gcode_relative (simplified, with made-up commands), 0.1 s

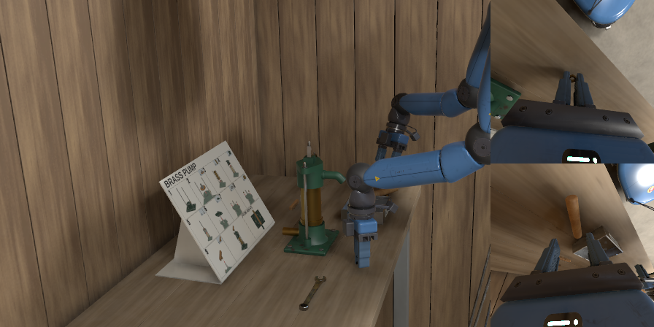R 459 -438 884, 21 31 -92, -82 57 0, 51. L 421 136 807, 0 1 -100, -51 86 1, 12. Base. Camera 126 1576 1497, 37 -89 -27, -93 -37 -6

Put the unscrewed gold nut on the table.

T2 G91 G1 X-0.4 Y0.2 Z-4.2 A0.0 B0.0 C0.0 S30.3
